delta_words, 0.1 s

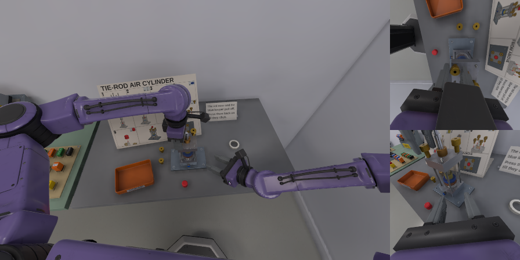R 74 582 299, -68 45 58, 65 -1 76, 44. L -57 501 338, 0 100 0, 10 0 99, 30. Base. Head 6 51. Camera 680, 0 78 62, 100 0 0

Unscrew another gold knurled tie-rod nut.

R right 0 L right 0 tipaway 0 close 28 B500500500
